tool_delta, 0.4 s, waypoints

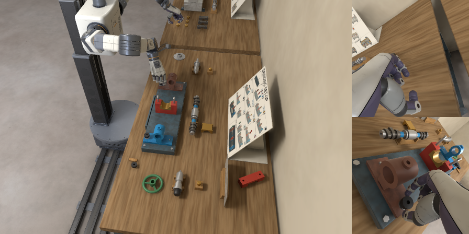R -87 1077 1267, 0 100 0, 39 0 -92, 17, tips 9 23 125, 22 66 126, 7 45 69, -10 42 61, -21 41 56. L -4 1014 1823, 0 100 -1, -98 0 -21, 19, tips 17 -23 107, 17 -71 108, 6 -43 75, -10 -40 66, -21 -39 59. Base. Camera 1145, 0 74 68, 100 0 0

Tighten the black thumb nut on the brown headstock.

R500500500500500500483t499518499i502482497m500500499r500500500l500500500 L500500500500500500501t500500500i500500500m500500499r500500500l500500500
